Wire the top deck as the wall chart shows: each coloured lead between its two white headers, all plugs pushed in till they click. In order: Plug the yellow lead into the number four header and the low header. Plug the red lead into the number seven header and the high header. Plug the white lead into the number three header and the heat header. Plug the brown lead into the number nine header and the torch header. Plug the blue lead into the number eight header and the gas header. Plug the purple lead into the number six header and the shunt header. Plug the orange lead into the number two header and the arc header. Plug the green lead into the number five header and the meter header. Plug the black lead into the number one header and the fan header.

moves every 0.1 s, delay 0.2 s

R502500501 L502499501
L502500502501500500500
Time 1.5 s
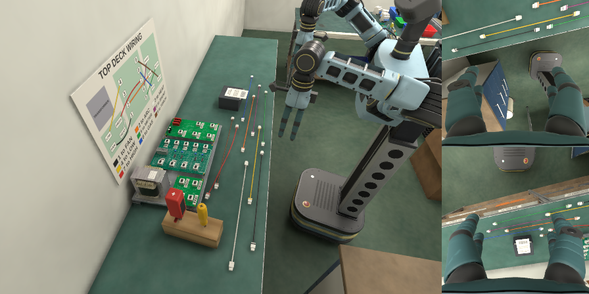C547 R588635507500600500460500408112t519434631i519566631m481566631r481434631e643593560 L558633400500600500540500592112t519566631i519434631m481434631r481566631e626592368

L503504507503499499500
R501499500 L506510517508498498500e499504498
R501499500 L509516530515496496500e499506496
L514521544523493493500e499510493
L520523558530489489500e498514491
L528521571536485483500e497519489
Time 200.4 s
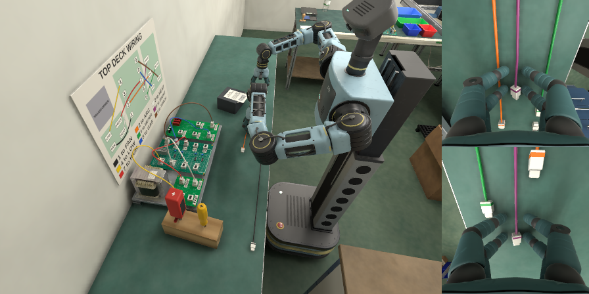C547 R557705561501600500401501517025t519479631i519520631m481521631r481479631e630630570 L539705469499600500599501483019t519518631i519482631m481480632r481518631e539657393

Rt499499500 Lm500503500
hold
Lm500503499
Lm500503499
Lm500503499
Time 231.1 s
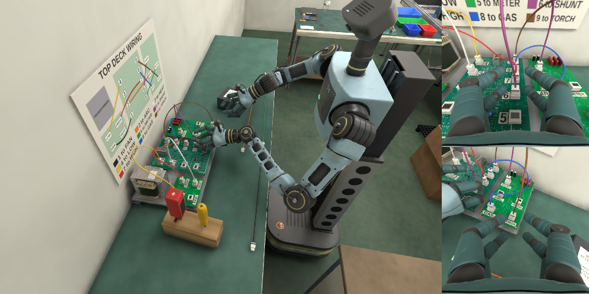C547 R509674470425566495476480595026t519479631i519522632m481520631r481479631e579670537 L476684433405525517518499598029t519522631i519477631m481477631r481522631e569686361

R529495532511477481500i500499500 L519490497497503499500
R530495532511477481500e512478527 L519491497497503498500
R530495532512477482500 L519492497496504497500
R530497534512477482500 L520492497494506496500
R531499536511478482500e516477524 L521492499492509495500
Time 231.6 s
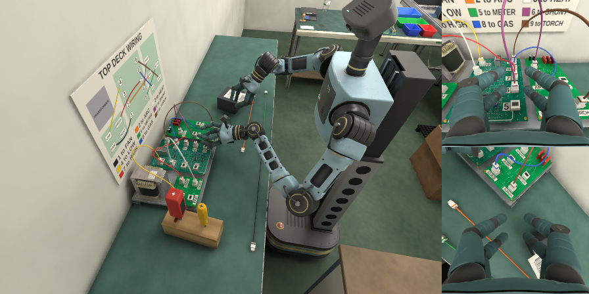C547 R522672484448585486440476576026t519479631i519521631m481521631r481479631e585661550 L484679432406529521522502598029t519522631i519477631m481477631r481522631e571684356

R531501540510479483500e522474526 L521492501488514492500
R532503544510481484500e526476525 L522492503484518489500
R530505546509483486500 L522492505480522487500
R529507546508485487500 L521492506478525486500
R527508545507487488500 L520493507477526485500
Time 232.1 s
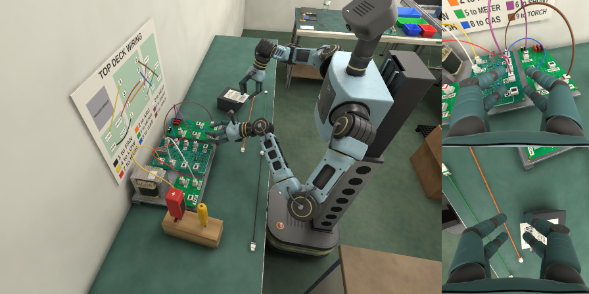C547 R536673501475596488414484548025t519479631i519521631m481521631r481479631e596652561 L493676433415543531541515590029t519522631i519477631m481477631r481522631e567676348

R525509543507488489500 L520494508476526484500
R523510541506489491500 L521497509476527484500
R521511538505490492500 L522500509476527483500e471478516
R517513534505492493500 L523505509477526484500
R513516529504493494500 L524510509477526484500
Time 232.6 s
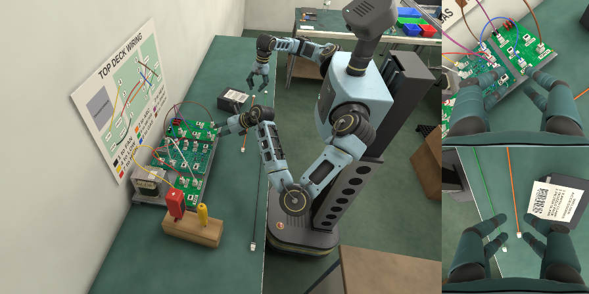C547 R547677521492600495405494529025t519479631i519521631m481521631r481479631e611645568 L503674436443573538576529558029t519522631i519477631m481477631r481522631e555666350

R508518522503495495500 L525517508478525485500
R503520516502497497500 L526522508478525485500
R498523510 L527527508479524485500e485495524
R496524507 L528530508479523486500e484489523
R495523504501500500500 L526530506481521487500e484484520
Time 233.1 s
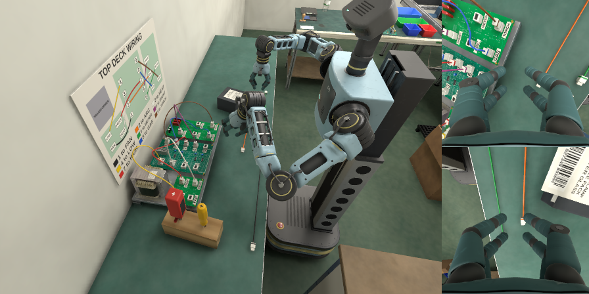C547 R551685532500600499402501520025t519479631i519521631m481521631r481479631e617642569 L515682440476594525597521515029t519522631i519477631m481477631r481522631e546662361

R495520503 L524528505483518489500e485481518
R496515502 L519521504487514491500e489485515
R498510501 L513514502491510494500e492488512
R499505500 L508507500
hold
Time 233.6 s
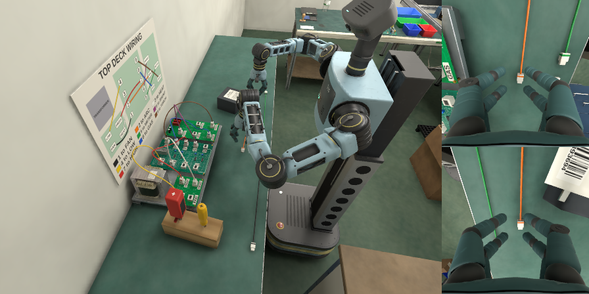C547 R549694534501600500402501520025t519479631i519521631m481521631r481479631e616645569 L525694443497600502598503483029t519522631i519477631m481477631r481522631e540655368

L501500499
R501499499
hold
L501500499500500500500
hold
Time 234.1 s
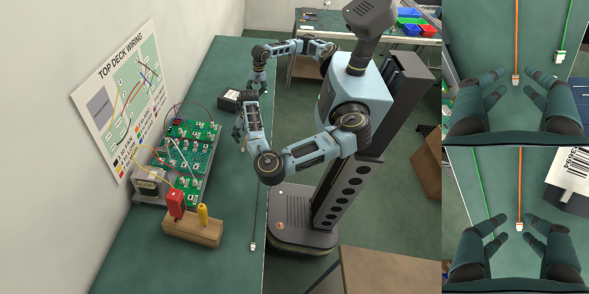C547 R548695535500600500402500520025t519479631i519521631m481521631r481479631e616645569 L526696443499600500598501480029t519522631i519477631m481477631r481522631e540654369

hold
R501498498 L501500498
hold
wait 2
R498506499 L501505499
R495512498 L501510499500500499500
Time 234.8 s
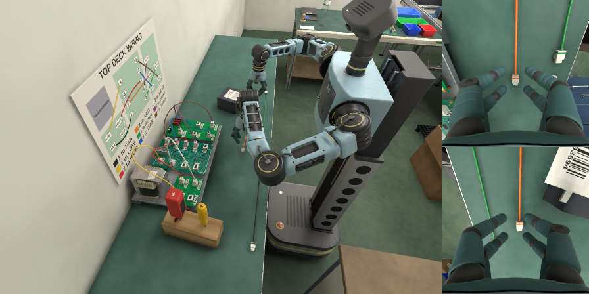C547 R548695534500600500402500520025t519479631i519521631m481521631r481479631e616645569 L527696443499600500598501480029t519522631i519477631m481477631r481522631e540654369

R494519498 L501516500
R494521498 L501519500
R497520499 L501519500
R499517499 L501516499
R501510499 L501511499
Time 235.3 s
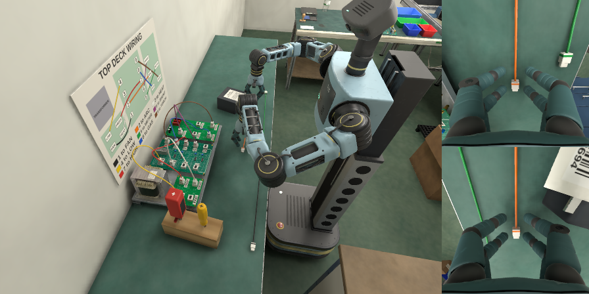C547 R546703534501600500402501520025t519479631i519521631m481521631r481479631e614649568 L527703443500600500598500480029t519522631i519477631m481477631r481522631e541657369

hold
R501501499i500501500
R501501499m500501500
hold
R501501499500499500500t500504500i500495500m500495500r500505500 Lt500495500i500505500m500504500r500496500
hold
Rt500504500
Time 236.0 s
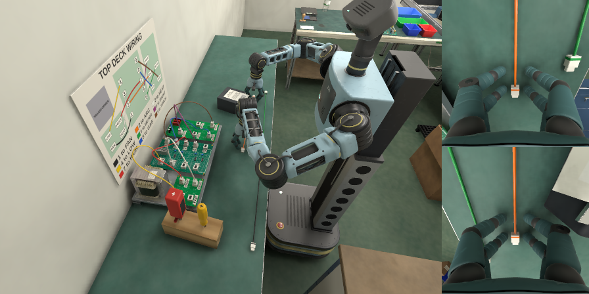C547 R546705534500600500402500520025t519479631i519521631m481521631r481479631e614649568 L527705443500600500598500480029t519522631i519477631m481477631r481522631e542658368

Rt500504500i500495500m500495500r500505500 Lt500495500i500505500m500504500r500496500
Rt500504500i500495500m500495500r500505500 Lt500495500i500505500m500504500
Rt500504500i500495500m500495500r500505500 Lt500495500r500496500
Rt500504500i500495500m500495500r500505500 Lt500495500i500505500m500504500r500496500
Rt500504500i500495500m500499500r500501500 Lt500495500i500505500m500504500
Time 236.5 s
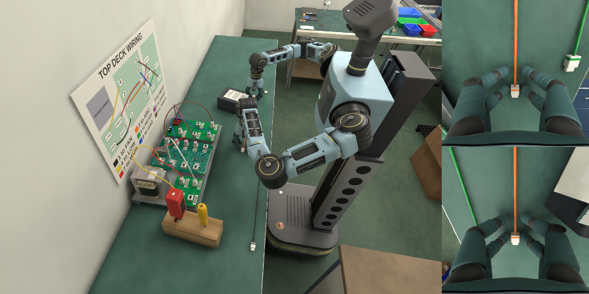C547 R546705534500600500402500520013t519486631i519515631m481514631r481484631e614649568 L527705443500600500598500480015t519515631i519484631m481483631r481516630e542658368

Rt500504500i500495500m500500499 Lt500495500m500504500r500496500
R500501500t500505500i500495500m500500499 Lt500495500i500505500m500499500r500501500
Rt500505500i500495500 Lt500495500i500505500
Rt500505500i500496500 Lt500495500i500505500r500501500
Rt500506497i500490495m500489496r500512496 Lt500495500i500505500
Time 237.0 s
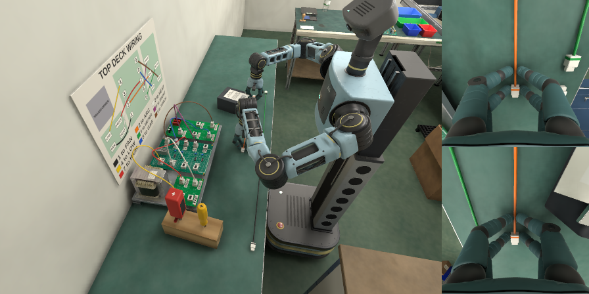C547 R546705534500600500402500520000t519492631i519508631m481514631r481484631e614649567 L527705443500600500598500480002t519508631i519490631m481485631r481515631e542658368

Rt500518490i500473483m500472485r500530485 L500501499500500500500t500494500i500505500
Rt500527481i500460467m500459471r500542470 Lt500494499i500506499
Rt500528480i500459464m500457467r500543467 Li500507499
Rm500458467 Lt500496498
Lt500485492i500521489m500518493r500482493
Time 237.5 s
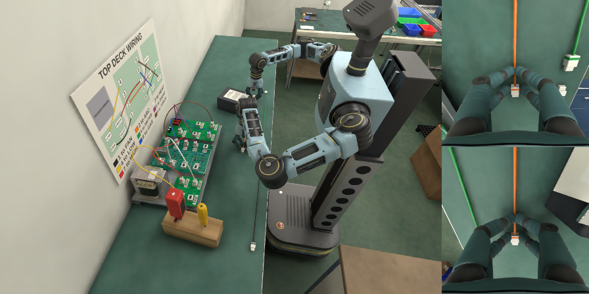C547 R546705534500600500402500520000t519495630i519505630m481511630r481487631e614649567 L527705443500600500598500479000t519505633i519492633m481484631r481515631e542658368

Lt500474483i500535474m500533480r500467480
Lt500467475i500544460m500542469r500458468
Lt500468476i500543461r500460469
Lt500469477i500542462m500540470
hold
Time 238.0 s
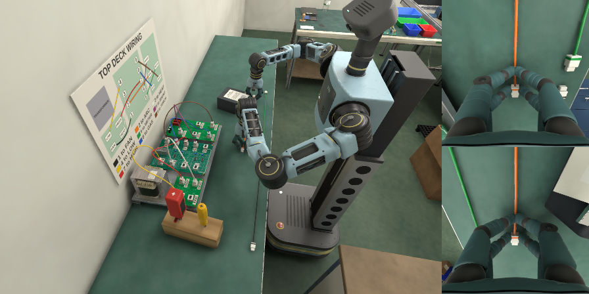C547 R546705534500600500402500520000t519495630i519505630m481511630r481487631e614649567 L526705443500600500598500480000t519503631i519494632m481488630r481512630e542658368

hold
Lt500497495i500513491
Lt500514500i500492499
Lt500513500
Li500489501
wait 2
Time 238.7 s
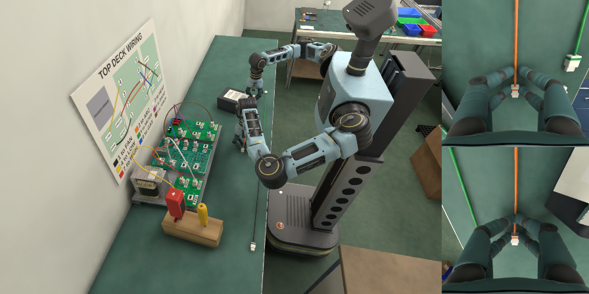C547 R546705534500600500402500520000t519495630i519505630m481511630r481487631e614649567 L527705443500600500598500479012t519516631i519488631m481488630r481512630e542658368

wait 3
Rt500496500i500491494
Rt500488501i500509500
hold
Ri500511502
Ri500508502
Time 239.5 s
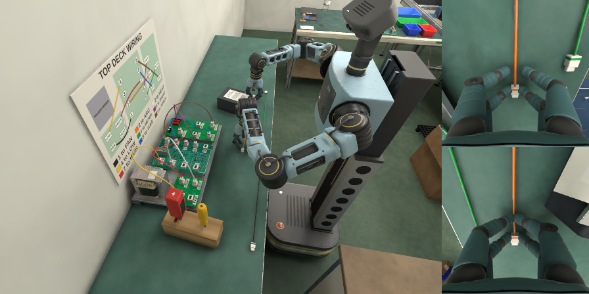C547 R546705534500600500402500520002t519488630i519506629m481511630r481487631e614649567 L527705443500600500598500479017t519517631i519484631m481488630r481512630e542658368

Ri500505501
hold
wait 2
R506494498 L506494498
R512487496 L512487497
R520477492500501500500 L520478495
